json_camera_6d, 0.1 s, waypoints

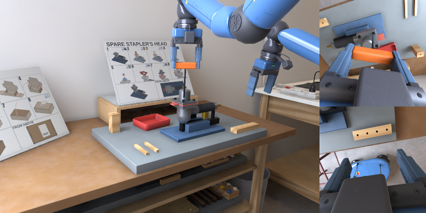R 379 -59 1059, -13 90 42, 83 -13 54, 94. L 90 -145 973, -2 96 27, -99 2 -14, 75. Base. Camera 419, 2 -96 -27
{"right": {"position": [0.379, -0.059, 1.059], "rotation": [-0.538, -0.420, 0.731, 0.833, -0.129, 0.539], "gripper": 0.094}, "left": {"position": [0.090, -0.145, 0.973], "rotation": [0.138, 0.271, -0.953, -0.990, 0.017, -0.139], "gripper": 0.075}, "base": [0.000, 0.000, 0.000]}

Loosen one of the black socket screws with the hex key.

{"right": {"position": [0.378, -0.059, 1.059], "rotation": [-0.538, -0.408, 0.737, 0.834, -0.129, 0.537], "gripper": 0.094}, "left": {"position": [0.111, -0.144, 0.977], "rotation": [-0.040, 0.270, -0.962, -0.999, -0.030, 0.033], "gripper": 0.065}, "base": [0.000, 0.000, 0.000]}
